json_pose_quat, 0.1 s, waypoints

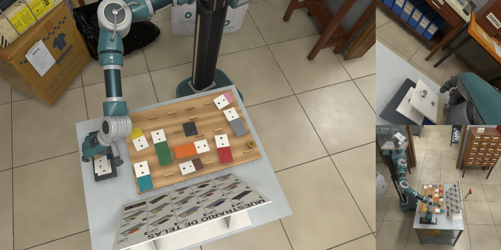R 292 -757 47, -3 2 -100, -29 -96 -1, 51, tips 15 4 124, 15 97 124, 6 44 74, -10 40 66, -21 39 59. Base. Camera 693 -665 946, -35 25 -90, 53 85 3
{"arm": {"position": [0.292, -0.757, 0.047], "rotation": [0.009, -0.989, 0.148, 0.019], "gripper": 0.051, "thumb": [0.015, 0.004, 0.124], "index": [0.015, 0.097, 0.124], "middle": [0.006, 0.044, 0.074], "ring": [-0.010, 0.040, 0.066], "little": [-0.021, 0.039, 0.059]}, "base": [0.000, 0.000, 0.000]}

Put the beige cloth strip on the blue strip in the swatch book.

{"arm": {"position": [0.291, -0.755, 0.060], "rotation": [0.006, -0.990, 0.143, 0.016], "gripper": 0.048, "thumb": [0.015, 0.003, 0.123], "index": [0.015, 0.089, 0.124]}, "base": [0.000, 0.000, -0.001]}
